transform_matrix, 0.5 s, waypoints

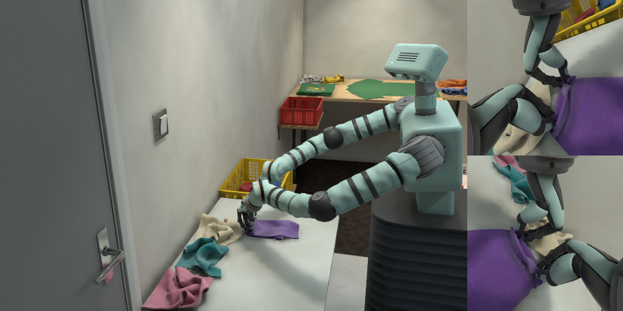R 628 31 140, -3 -2 -100, 89 45 -4, 2, tips 13 34 104, 18 48 106, 3 50 104. L 627 102 138, -3 1 -100, -89 46 3, 1, tips 14 -25 105, 18 -39 105, 3 -37 105. Base. Camera 214 1523 997, 28 -89 -36, -96 -29 -3
right matrix: -0.453 0.891 -0.033 0.628 0.891 0.453 -0.017 0.031 0.000 -0.037 -0.999 0.140; gripper: 0.002; thumb: 0.013 0.034 0.104; index: 0.018 0.048 0.106; middle: 0.003 0.050 0.104
left matrix: -0.456 -0.889 -0.035 0.627 -0.890 0.456 0.007 0.102 0.009 0.034 -0.999 0.138; gripper: 0.001; thumb: 0.014 -0.025 0.105; index: 0.018 -0.039 0.105; middle: 0.003 -0.037 0.105
base: 0.000 0.000 0.000

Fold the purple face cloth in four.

right matrix: -0.453 0.891 -0.034 0.632 0.891 0.453 -0.018 0.031 0.000 -0.038 -0.999 0.139; gripper: 0.000; thumb: 0.015 0.054 0.095; index: 0.017 0.033 0.099; middle: 0.004 0.044 0.102
left matrix: -0.455 -0.890 -0.031 0.629 -0.890 0.455 0.008 0.102 0.007 0.031 -0.999 0.137; gripper: 0.000; thumb: 0.015 -0.048 0.097; index: 0.015 -0.025 0.097; middle: 0.004 -0.031 0.101
